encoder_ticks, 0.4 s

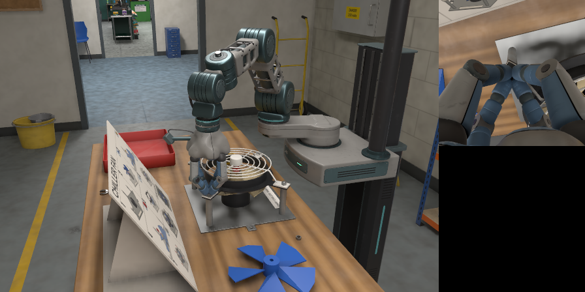R joints 14 -62 35 74 0 70 -164, 534 301 121, 0 0 -100, -86 -52 0, 5, tips 0 -12 158, 12 0 158, 0 12 158, -12 0 157. Torso joints 588. Base. Camera 723 1159 597, -23 -90 -38, -97 25 -1
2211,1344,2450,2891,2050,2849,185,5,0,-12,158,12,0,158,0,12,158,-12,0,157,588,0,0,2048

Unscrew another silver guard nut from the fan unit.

2210,1345,2449,2878,2047,2867,444,0,0,-10,157,7,0,155,0,9,156,-8,0,156,588,0,0,2048
